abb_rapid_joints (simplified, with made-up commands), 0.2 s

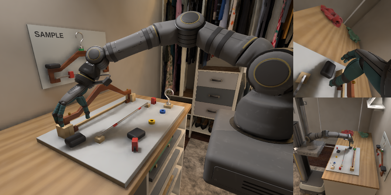R joints 20 62 55 73 -21 41 -50, 577 202 939, 0 0 -100, 36 93 0, 68, tips 12 -1 105, 18 79 105, 3 80 105. Torso joints 580. Base. Camera 163 471 1166, 45 -83 -33, -88 -48 0
MoveAbsJ [20.3,61.8,54.9,72.8,-20.8,41.4,-50.1], v10, fine, tool0;
g_MoveTo 67.9;
Set_thumb [12.3,-1.1,104.9];
Set_index [17.7,79.2,105.3];
Set_middle [2.9,79.6,105.5];
Set_torso [580.0];
Set_base [0.0,0.0,0.0];

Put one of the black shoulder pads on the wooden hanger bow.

MoveAbsJ [17.7,68.1,56.3,67.2,-21.9,46.1,-58.7], v150, fine, tool0;
Set_thumb [12.8,-0.2,104.9];
Set_index [17.6,79.6,106.0];
Set_middle [3.0,79.0,105.4];
